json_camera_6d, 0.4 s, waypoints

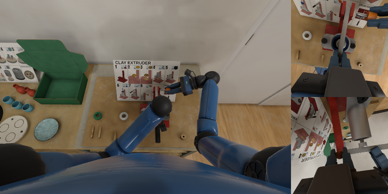R 135 -39 801, -86 23 45, -1 88 -48, 20. L 60 61 733, 1 13 99, 100 1 -1, 12. Base. Camera 940, 0 -48 -88
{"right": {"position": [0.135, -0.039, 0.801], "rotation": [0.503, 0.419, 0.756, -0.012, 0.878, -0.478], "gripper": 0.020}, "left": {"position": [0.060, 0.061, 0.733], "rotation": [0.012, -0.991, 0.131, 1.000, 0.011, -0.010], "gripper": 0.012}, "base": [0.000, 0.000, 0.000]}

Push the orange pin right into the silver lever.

{"right": {"position": [0.112, -0.039, 0.801], "rotation": [0.508, 0.418, 0.753, -0.014, 0.878, -0.478], "gripper": 0.000}, "left": {"position": [0.061, 0.061, 0.731], "rotation": [0.012, -0.991, 0.132, 1.000, 0.010, -0.010], "gripper": 0.000}, "base": [0.000, 0.000, 0.000]}
